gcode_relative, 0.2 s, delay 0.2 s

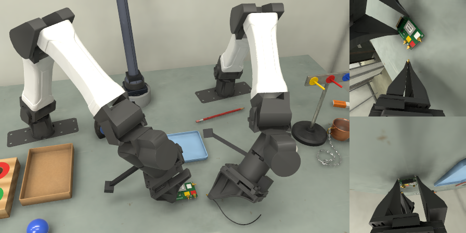R 403 -25 13, 7 61 -79, -99 12 0, 44. L 455 64 29, 18 -60 -78, -32 71 -63, 3. Camera 854 -180 648, -72 27 -64, 35 94 1

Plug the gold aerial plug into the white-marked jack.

T1 G91 G1 X0.0 Y0.0 Z0.0 A0.0 B0.0 C0.0 S33.7
T2 G91 G1 X-7.1 Y5.4 Z0.7 A-1.3 B0.3 C7.9 S0.0
